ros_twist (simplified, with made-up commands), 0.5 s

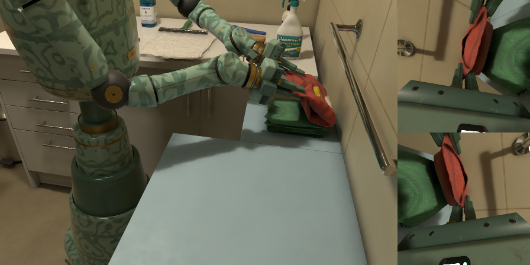R 616 -17 125, 93 21 -31, 32 -1 95, 7. L 620 88 128, 90 -31 -30, -31 -1 -95, 7. Base. Camera 525 -867 539, -17 81 -56, 98 21 0

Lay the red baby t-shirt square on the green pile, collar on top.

right_twist: {linear: {x: -0.039, y: -0.002, z: -0.047}, angular: {x: 0.01, y: 0.08, z: 0.02}}
right_gripper: {position: 0.000}
left_twist: {linear: {x: -0.038, y: 0.000, z: -0.049}, angular: {x: 0.02, y: 0.05, z: 0.00}}
left_gripper: {position: 0.000}
cmd_vel: {linear: {x: 0.000, y: 0.000}, angular: {z: 0.000}}
